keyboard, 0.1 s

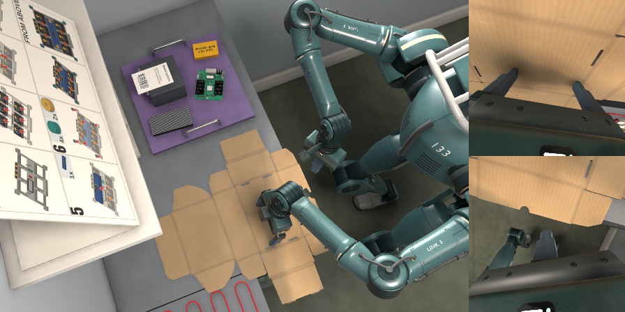R 176 1439 540, -16 97 -18, -74 1 67, 0. L 29 1464 384, -25 96 -8, 29 0 -96, 110. Base. Camera 2301, -4 93 37, 100 4 0

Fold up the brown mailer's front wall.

-
